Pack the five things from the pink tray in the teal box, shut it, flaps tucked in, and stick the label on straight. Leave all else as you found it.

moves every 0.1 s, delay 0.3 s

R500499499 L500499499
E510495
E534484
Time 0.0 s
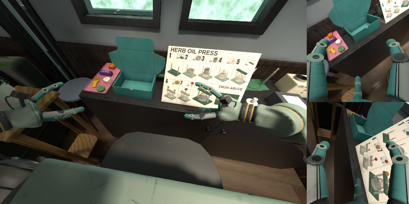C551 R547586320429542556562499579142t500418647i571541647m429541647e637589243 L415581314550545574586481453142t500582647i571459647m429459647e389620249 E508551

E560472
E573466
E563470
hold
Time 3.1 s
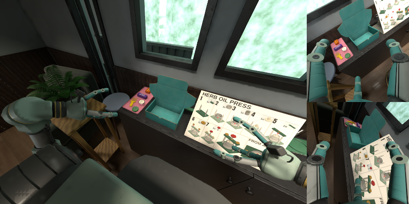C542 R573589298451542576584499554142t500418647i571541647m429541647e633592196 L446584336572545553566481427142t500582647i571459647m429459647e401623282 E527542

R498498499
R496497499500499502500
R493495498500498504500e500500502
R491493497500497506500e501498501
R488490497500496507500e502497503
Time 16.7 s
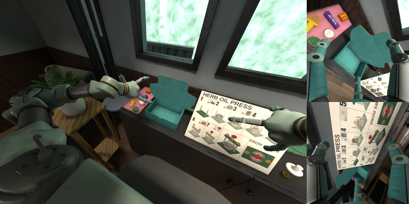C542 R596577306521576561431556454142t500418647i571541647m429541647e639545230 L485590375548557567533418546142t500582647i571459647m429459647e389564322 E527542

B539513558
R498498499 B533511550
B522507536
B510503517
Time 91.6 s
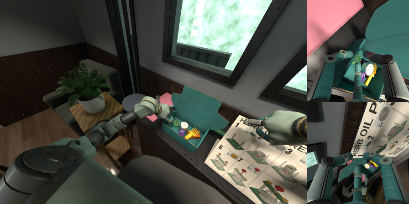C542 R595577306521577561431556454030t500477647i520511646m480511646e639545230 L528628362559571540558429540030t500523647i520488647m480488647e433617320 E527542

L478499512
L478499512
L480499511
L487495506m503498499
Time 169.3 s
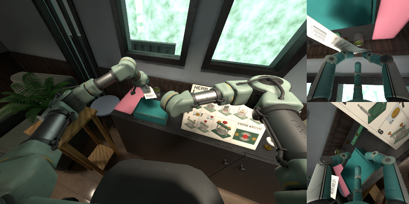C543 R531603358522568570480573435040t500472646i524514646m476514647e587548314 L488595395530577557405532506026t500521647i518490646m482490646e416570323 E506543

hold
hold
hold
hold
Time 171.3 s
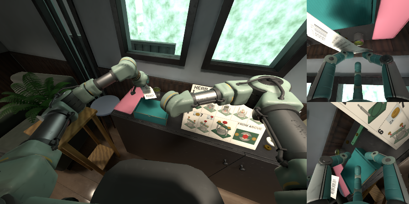C543 R531603358522568570480573435040t500472646i524514646m476514647e587548314 L488595395530577557405532506026t500521647i518490646m482490646e416570323 E506543

Li501500501
hold
hold
hold
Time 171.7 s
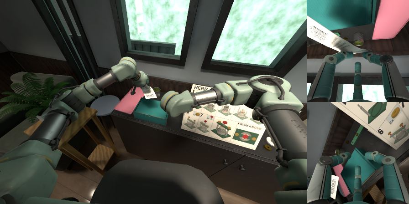C543 R531603358522568570480573435040t500472646i524514646m476514647e587548314 L488595395530577557405532506026t500521647i518489646m482490646e416570323 E506543

hold
Li499500500
hold
hold
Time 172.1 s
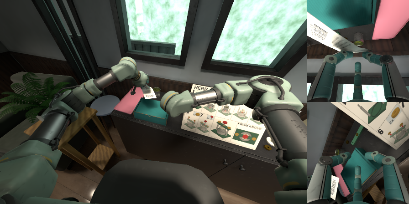C543 R531603358522568570480573435040t500472646i524514646m476514647e587548314 L488595395530577557405532506027t500521647i519489647m482490646e416570323 E506543

hold
Li500501499
hold
hold
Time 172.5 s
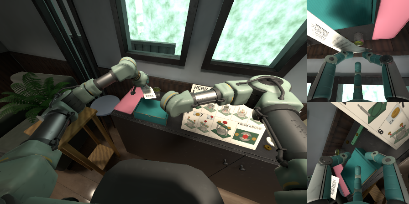C543 R531603358522568570480573435040t500472646i524514646m476514647e587548314 L488595395530577557405532506026t500521647i518489647m482490646e416570323 E506543

hold
hold
hold
hold
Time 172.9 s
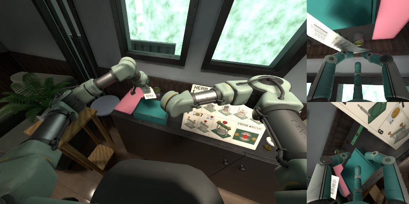C543 R531603358522568570480573435040t500472646i524514646m476514647e587548314 L488595395530577557405532506026t500521647i518490646m482490646e416570323 E506543

Li500499500
hold
hold
hold
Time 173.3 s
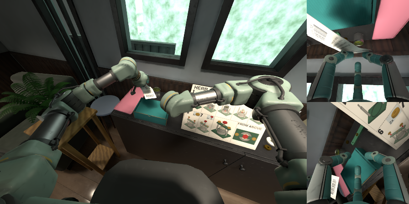C543 R531603358522568570480573435040t500472646i524514646m476514647e587548314 L488595395530577557405532506026t500521647i518490646m482490646e416570323 E506543

Li500500501
hold
hold
hold
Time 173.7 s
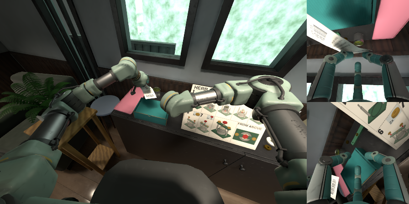C543 R531603358522568570480573435040t500472646i524514646m476514647e587548314 L488595395530577557405532506026t500521647i518489646m482490646e416570323 E506543

hold
hold
hold
hold
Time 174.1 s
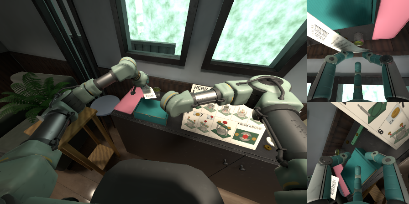C543 R531603358522568570480573435040t500472646i524514646m476514647e587548314 L488595395530577557405532506026t500521647i518489647m482490646e416570323 E506543

Li500501499
hold
hold
hold
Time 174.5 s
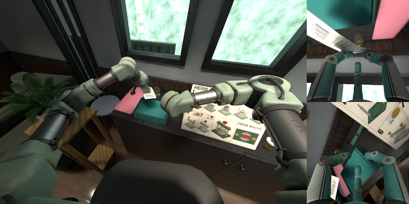C543 R531603358522568570480573435040t500472646i524514646m476514647e587548314 L488595395530577557405532506026t500521647i518489647m482490646e416570323 E506543

hold
Li500499500
hold
hold
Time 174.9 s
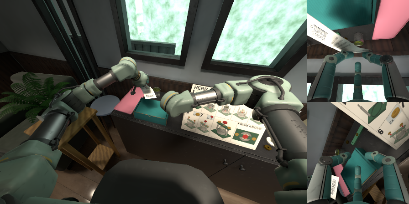C543 R531603358522568570480573435040t500472646i524514646m476514647e587548314 L488595395530577557405532506026t500521647i518490646m482490646e416570323 E506543

hold
hold
hold
hold
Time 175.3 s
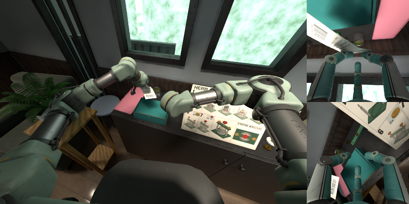C543 R531603358522568570480573435040t500472646i524514646m476514647e587548314 L488595395530577557405532506026t500521647i518489646m482490646e416570323 E506543

hold
hold
Li500500501
hold
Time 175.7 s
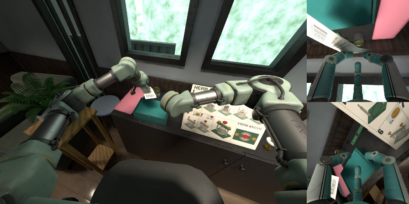C543 R531603358522568570480573435040t500472646i524514646m476514647e587548314 L488595395530577557405532506026t500521647i518489646m482490646e416570323 E506543

hold
hold
hold
hold
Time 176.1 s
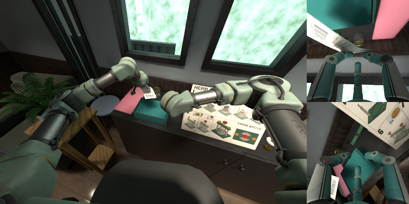C543 R531603358522568570480573435040t500472646i524514646m476514647e587548314 L488595395530577557405532506026t500521647i518489647m482490646e416570323 E506543

Li500500499
hold
hold
Li500501500
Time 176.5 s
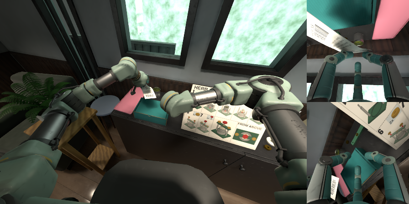C543 R531603358522568570480573435040t500472646i524514646m476514647e587548314 L488595395530577557405532506026t500521647i518489647m482490646e416570323 E506543

hold
hold
hold
hold
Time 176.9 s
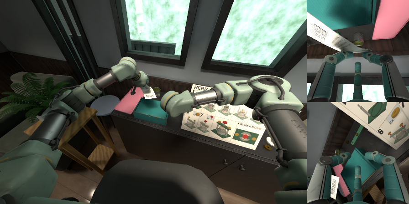C543 R531603358522568570480573435040t500472646i524514646m476514647e587548314 L488595395530577557405532506026t500521647i518490646m482490646e416570323 E506543

hold
Li500499500
hold
hold
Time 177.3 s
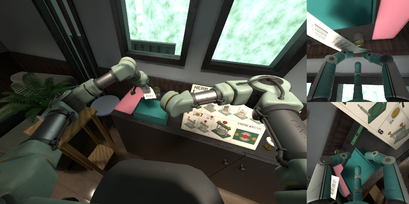C543 R531603358522568570480573435040t500472646i524514646m476514647e587548314 L488595395530577557405532506026t500521647i518490647m482490646e416570323 E506543

hold
hold
R488503492502493500500t500505500i497498500m505497500 L503502498500505499500
R476507486505487500500t500512500i491494500m510494500 L507507497499510497500
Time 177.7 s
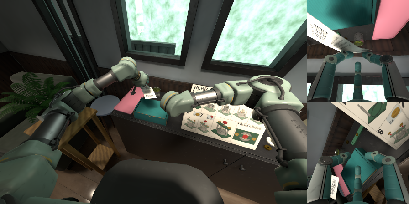C543 R531603358522568570480573435040t500472646i524514646m476514647e587548314 L488595395530577557405532506026t500521647i518489647m482490646e416570323 E506543

R466511481507481500500i491494500 L509511497498513496500
R463511480508479500500t500505500i494497500m505497499 L510512497498515495500
R462513480508478500500t500503500i496498500m503498500 L511511496498515495500
R462513481508479501500t500502499i497499499m504498498 L512512496498516495500
R463514486508480501500t500506497i493496496m508495496 L512512496498516495500
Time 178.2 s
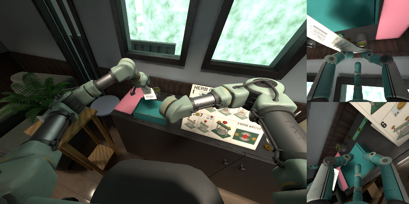C543 R525605355514565575487576436023t500482647i518510647m483510647e585552315 L490597395536577553407534514026t500521647i518489647m482490646e415572323 E506543

R465515492507481501500t500501499i498499499m502499499 L512512497498516495500
R469516499506482500500t500503499i496497498m504498498 L511512497498516495500
R472516505506484500500t500505498i494496497m506497497 L511511497499515495500
R474516509505486500500t500506497i492495496m508496496 L512512496498515495500
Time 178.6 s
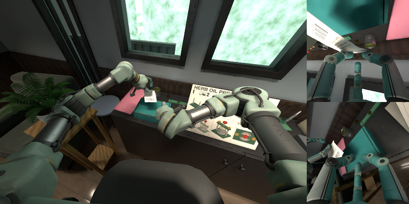C543 R512609350495558581502581442013t500486645i513508645m489507645e582561315 L494602394549576543413540529026t500521647i518489647m482490646e416576322 E506543

R476515510505487500500t500496502i505503503m495503503 L512512496498516495500
R483511507i506504504 L512513497498516495500
L512515497498515495500
L510518497499513496500i500501500
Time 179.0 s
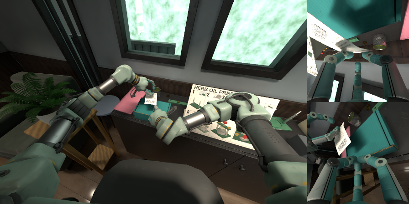C543 R502615351480552583512585449001t500491643i507504642m494504642e580566315 L498606393560573532422545543026t500521647i518489647m482490646e418580322 E506543

R501499499500499501500 L508520497499509497500
R501498499 L504521497
L502520498500503500500
L501514498500501500500
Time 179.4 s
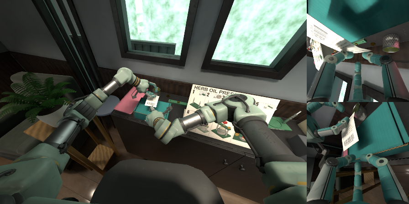C543 R497618353473550582516586452014t500485646i513508646m487507646e579567315 L502611392569570519433551554026t500521647i518489647m482490646e424583322 E506543

Li499500500
Li499499500
L500499498
hold
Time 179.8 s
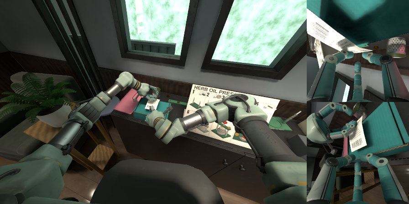C543 R497618353472550582516586452015t500484646i513508646m487508646e579567315 L503618392570569515437552557026t500521647i518490647m482490646e427586322 E506543

hold
hold
Li501500500
hold
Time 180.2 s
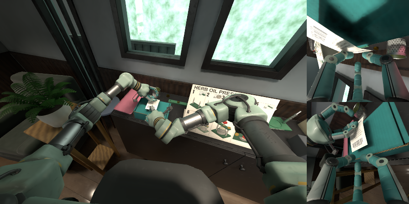C543 R497618353472550582516587452015t500484646i513508646m487508646e579567315 L503619391570569515437552557026t500521647i518489647m482490646e427586321 E506543

hold
hold
hold
hold
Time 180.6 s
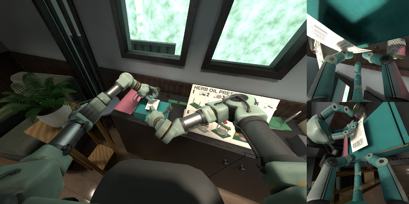C543 R497618353472550582516587452015t500484646i513508646m487508646e579567315 L503619391570569515437552557026t500521647i518489647m482490646e427587321 E506543

hold
hold
Li500501500
hold
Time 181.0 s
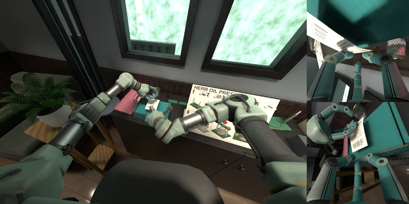C543 R497618353472550582516587452015t500484646i513508646m487508646e579567315 L503619391570569515437552557026t500521647i518489647m482490646e427587321 E506543

hold
hold
hold
hold
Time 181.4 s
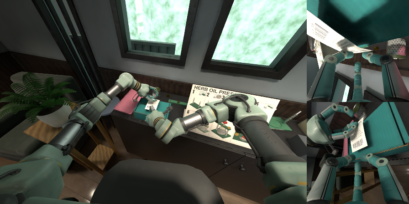C543 R497618353472550582516587452015t500484646i513508646m487508646e579567315 L503619391570569515437552557026t500521647i519490647m482490646e426586321 E506543

hold
hold
Li499499499
hold
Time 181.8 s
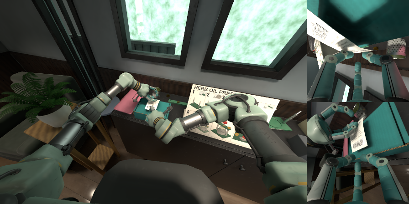C543 R497618353472550582516587452015t500484646i513508646m487508646e579567315 L503619391570569515437552557026t500521647i519490647m482490646e426586321 E506543

Li499499500
hold
hold
hold
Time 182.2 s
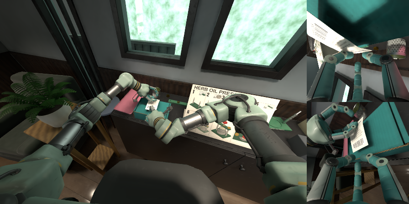C543 R497618353472550582516587452015t500484646i513508646m487508646e579567315 L503619391570569515437552557026t500521647i518489646m482490646e427586321 E506543

hold
Li500501500
Li501501500
hold
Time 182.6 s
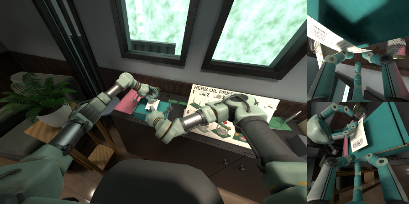C543 R497618353472550582516587452015t500484646i513508646m487508646e579567315 L503619391570569515437552557026t500521647i518489647m482490646e427586321 E506543

hold
hold
hold
hold
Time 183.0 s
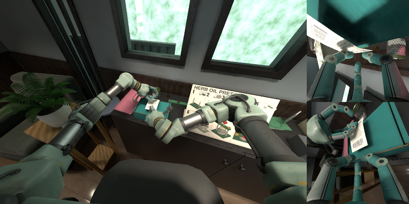C543 R497618353472550582516587452015t500484646i513508646m487508646e579567315 L503619391570569515437552557026t500521647i518490647m482490646e427586321 E506543

hold
Li500499500
hold
hold
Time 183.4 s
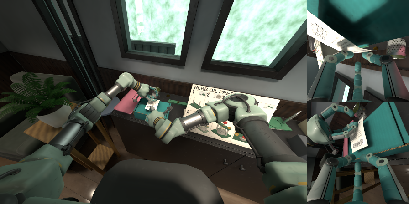C543 R497618353472550582516587452015t500484646i513508646m487508646e579567315 L503619391570569515437552557026t500521647i518490647m482490646e427586321 E506543

hold
hold
hold
hold
